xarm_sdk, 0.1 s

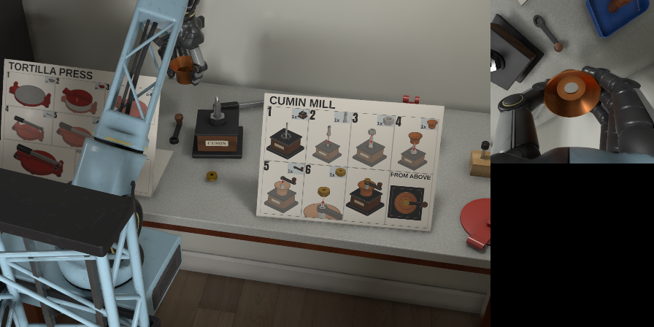R 810 134 145, 4 5 -100, 50 86 7, 53, tips 0 -42 175, 30 25 177, 0 35 178, -30 25 177. Camera -782 -582 1237, 73 25 -63, 32 -95 0
arm.set_servo_cartesian([809.6, 134.3, 144.7, 176.1, 0.6, 149.9])
arm.set_gripper_position(298)
arm.move_thumb(0.0, -41.9, 175.5)
arm.move_index(30.3, 24.7, 177.4)
arm.move_middle(0.0, 34.7, 178.3)
arm.move_ring(-30.3, 25.4, 177.3)

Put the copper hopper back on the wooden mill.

arm.set_servo_cartesian([783.9, 102.6, 183.0, 176.4, 0.2, 153.4])
arm.set_gripper_position(214)
arm.move_thumb(0.0, -34.1, 174.3)
arm.move_index(30.3, 24.2, 177.3)
arm.move_middle(0.0, 23.6, 176.3)
arm.move_ring(-30.3, 24.5, 177.2)
